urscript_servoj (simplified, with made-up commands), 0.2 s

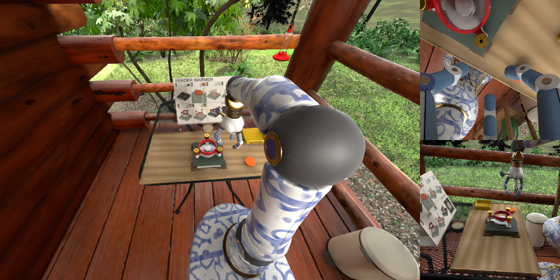R joints -11 2 -16 109 1 70 88, 421 -27 916, -1 0 -100, -6 -100 0, 54, tips 0 -41 147, 27 16 147, -27 16 147. Torso joints 353. Camera 19 137 1378, 67 -12 -73, -18 -98 0
servoj([-0.1970, 0.0356, -0.2780, 1.8988, 0.0094, 1.2157, 1.5425])
rq_move(159)
set_thumb([0.000, -0.041, 0.147])
set_index([0.027, 0.016, 0.147])
set_middle([-0.027, 0.016, 0.147])
set_torso([0.353])

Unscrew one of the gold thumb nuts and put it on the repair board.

servoj([-0.2319, 0.0883, -0.2649, 1.8807, 0.0249, 1.1747, 2.0735])
rq_move(180)
set_thumb([0.000, -0.028, 0.146])
set_index([0.023, 0.014, 0.146])
set_middle([-0.023, 0.014, 0.146])
